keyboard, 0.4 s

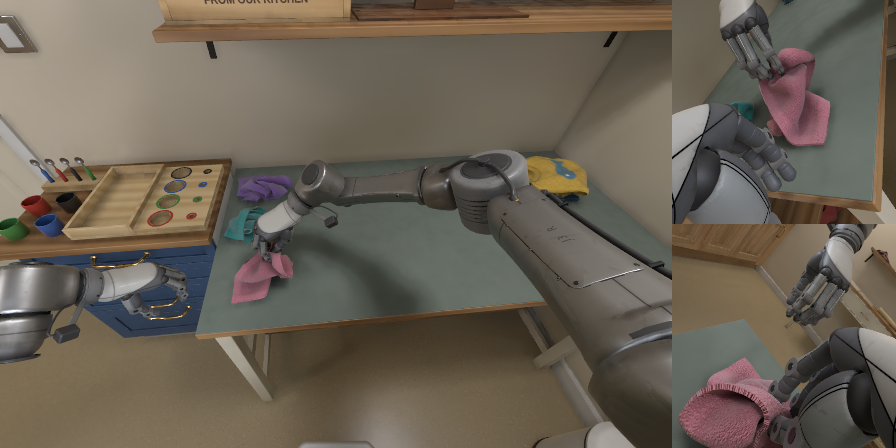R -159 571 449, -18 98 5, -89 -15 -43, 0, tips 19 50 131, 30 65 136, 6 63 135, -12 57 131. L -376 578 309, 7 100 7, -71 10 -69, 41, tips 14 -22 134, 25 -79 136, 6 -79 136, -11 -80 132. Base. Head 0 46. Camera 1441, 0 72 69, 100 0 0

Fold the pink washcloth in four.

R> index -1 -1 -1 ring 0 -2 0 L> d28 f1 w8 k1 x2 thumb 0 -1 0 index 0 1 0 middle 0 1 0 ring 0 1 0
